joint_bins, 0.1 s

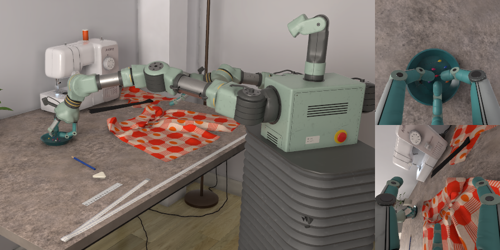R joints 83 -5 -80 74 -153 46 32, 628 281 133, 58 73 -37, -23 -29 -93, 142, tips 0 -82 147, 71 42 146, -71 41 147. L joints 101 33 106 47 66 63 -85, 495 794 26, 30 39 -87, 90 18 39, 14, tips 0 16 132, 13 -8 133, -13 -7 132. Torso joints 152. Camera -1221 874 655, 89 -31 -33, -33 -95 2

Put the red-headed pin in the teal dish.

128 128 128 128 128 128 128 255 128 128 128 128 128 128 128 128 128 128 128 128 128 128 128 128 34 128 128 128 128 128 128 128 128 128 128
